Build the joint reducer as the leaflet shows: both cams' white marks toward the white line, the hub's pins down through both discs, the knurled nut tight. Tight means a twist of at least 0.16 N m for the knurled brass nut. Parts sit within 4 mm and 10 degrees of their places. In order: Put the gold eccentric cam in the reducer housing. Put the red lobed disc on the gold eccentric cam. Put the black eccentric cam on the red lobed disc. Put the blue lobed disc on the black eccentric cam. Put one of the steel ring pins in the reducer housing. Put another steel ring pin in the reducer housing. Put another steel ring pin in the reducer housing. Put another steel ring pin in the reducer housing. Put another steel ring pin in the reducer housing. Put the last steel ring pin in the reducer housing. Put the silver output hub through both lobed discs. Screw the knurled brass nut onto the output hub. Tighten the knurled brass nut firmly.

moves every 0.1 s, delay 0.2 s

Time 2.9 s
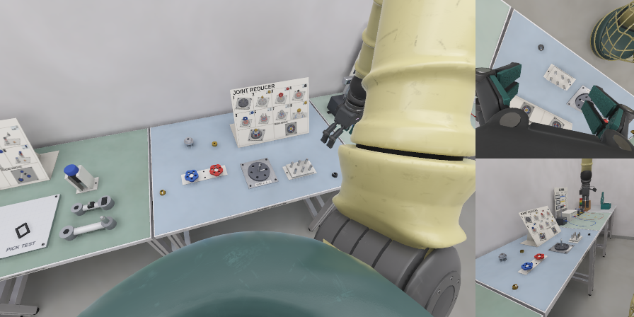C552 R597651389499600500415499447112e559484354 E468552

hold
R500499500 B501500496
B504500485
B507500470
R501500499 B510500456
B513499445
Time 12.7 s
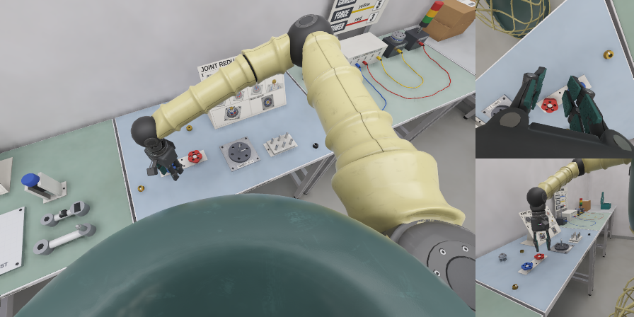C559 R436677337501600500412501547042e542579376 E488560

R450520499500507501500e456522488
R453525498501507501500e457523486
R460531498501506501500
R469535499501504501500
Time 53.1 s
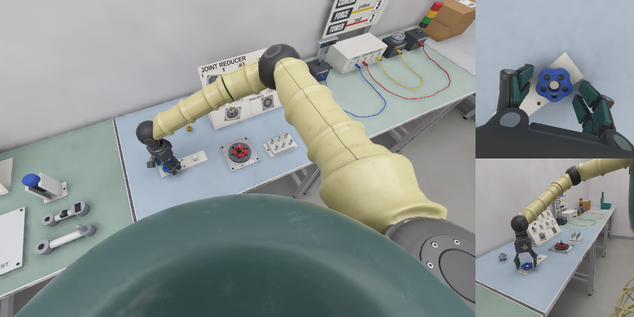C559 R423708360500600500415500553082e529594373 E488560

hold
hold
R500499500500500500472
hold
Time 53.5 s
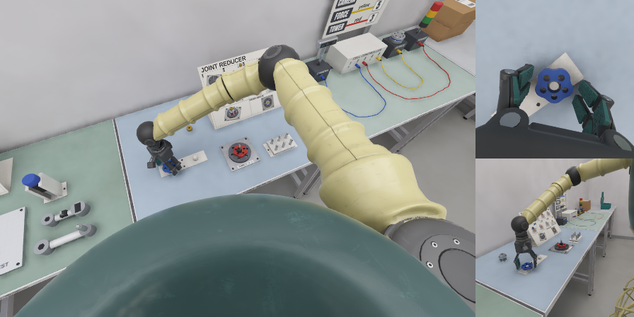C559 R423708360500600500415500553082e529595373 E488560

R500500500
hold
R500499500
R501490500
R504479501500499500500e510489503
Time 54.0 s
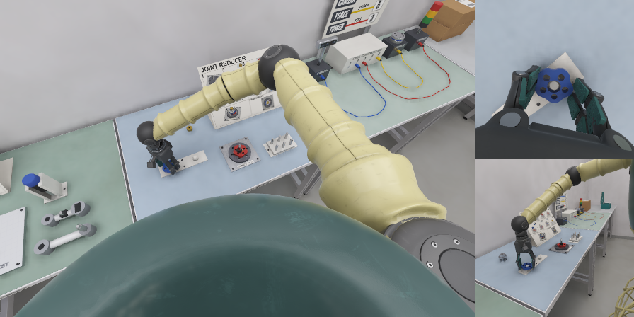C559 R423708360500600500415500553062e529594373 E488560

R517470504500497500500
R530469507500496500500
R541473510500495500500
R547479511499494500500
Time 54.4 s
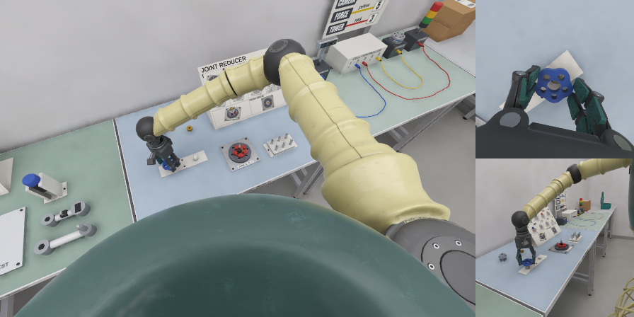C559 R427701361500600500414500552062e534590374 E488560

R549484512499493499500
R550487512499493499500e550485501
R550490512499493499500e550489498
R551492513500493499500e550489496
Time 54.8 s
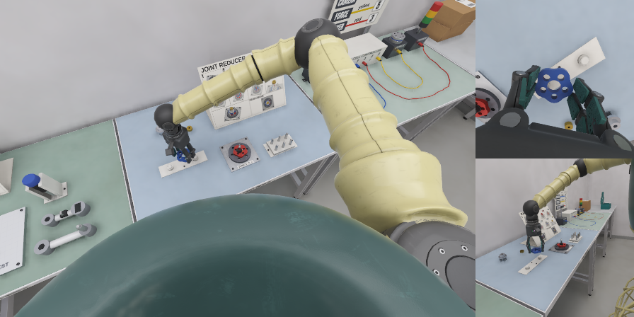C559 R445691366499600500410499544062e553580377 E488560

R552494513500493499500
R552497512499493500500
R550497512499493500500
R551499512500493499500e546493488
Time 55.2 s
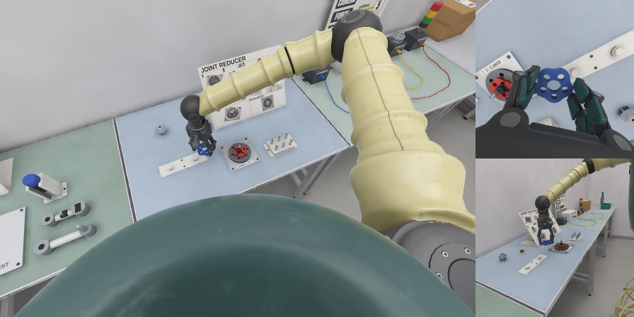C559 R467688371500600500406500534062e574575375 E488560

R551501512500493499500
R549503512500495499500
R539505510500496500500
R527510507
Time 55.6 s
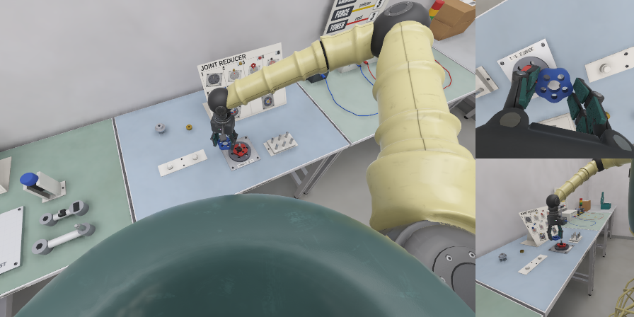C559 R489685376500600500403500524062e595569370 E488560

R513517504500499499500
R503522501e497514502
R500522500
R500518499
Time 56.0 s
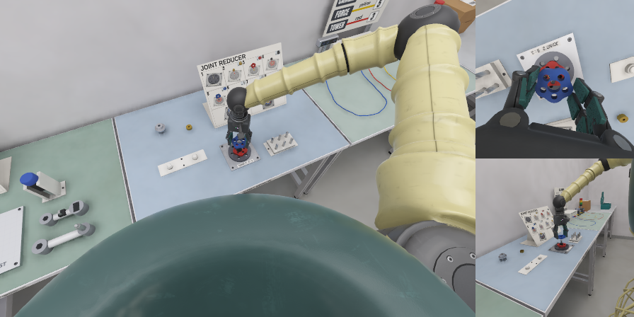C559 R502689380500600500402500520062e604570367 E488560

R500511499
R500505499
R499501500
hold
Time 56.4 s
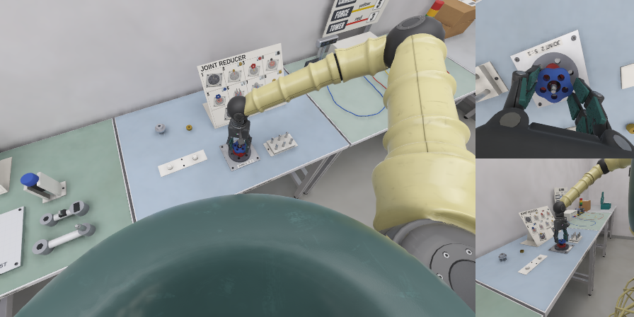C559 R502698380500600500402500520062e602575368 E488560

hold
R500500500
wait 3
R499501499
R499503499501499500500
R499504500
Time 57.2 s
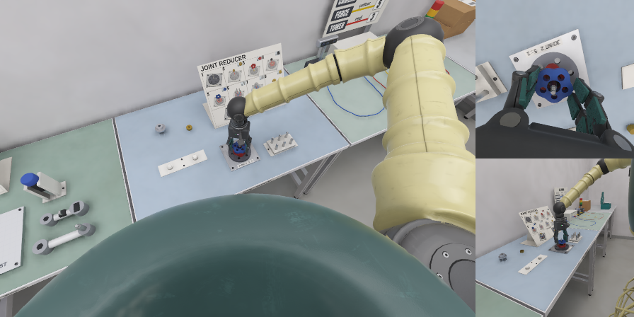C559 R502698380500600500402500520062e602575368 E488560

R499504500
R500503500
R500502499
hold
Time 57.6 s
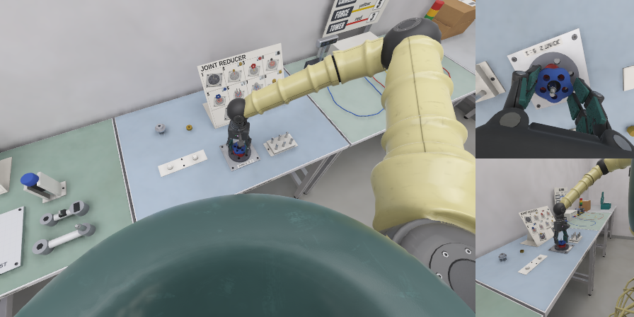C559 R502700380500600501402500519062e601576368 E488560

R500502500
hold
R499502500
R499502499
R501502499
hold
